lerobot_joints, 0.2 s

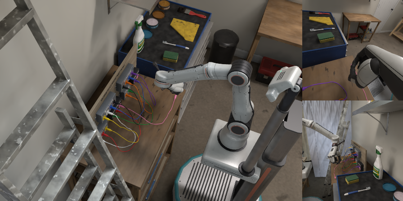R joints -2 9 117 -61 82 137, 524 -142 136, 35 -17 -92, -66 -74 -11, 0, tips 25 58 154, 27 74 156, 9 61 101, -14 57 90, -30 56 81. Torso joints 517. Base. Camera 177 1174 1737, 20 -58 -79, -92 -38 5
{"j1.pos": -1.6, "j2.pos": 8.6, "j3.pos": 116.8, "j4.pos": -61.5, "j5.pos": 82.0, "j6.pos": 136.8, "grip.pos": 0, "thumb_x.pos": 24.6, "thumb_y.pos": 58.1, "thumb_z.pos": 153.8, "index_x.pos": 27.3, "index_y.pos": 73.7, "index_z.pos": 156.5, "middle_x.pos": 8.8, "middle_y.pos": 61.4, "middle_z.pos": 100.5, "ring_x.pos": -14.3, "ring_y.pos": 57.2, "ring_z.pos": 89.8, "little_x.pos": -29.7, "little_y.pos": 56.5, "little_z.pos": 80.7, "t1.pos": 516.8, "forward.pos": 0.0, "left.pos": 0.0, "turn_left.pos": 0.0}

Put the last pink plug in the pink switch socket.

{"j1.pos": -2.3, "j2.pos": 14.0, "j3.pos": 119.6, "j4.pos": -63.1, "j5.pos": 84.4, "j6.pos": 149.5, "grip.pos": 0, "thumb_x.pos": 24.6, "thumb_y.pos": 57.1, "thumb_z.pos": 153.8, "index_x.pos": 28.1, "index_y.pos": 72.6, "index_z.pos": 155.4, "middle_x.pos": 8.7, "middle_y.pos": 61.4, "middle_z.pos": 97.4, "ring_x.pos": -14.3, "ring_y.pos": 57.5, "ring_z.pos": 87.0, "little_x.pos": -29.3, "little_y.pos": 57.0, "little_z.pos": 78.0, "t1.pos": 516.8, "forward.pos": 0.0, "left.pos": 0.0, "turn_left.pos": 0.0}
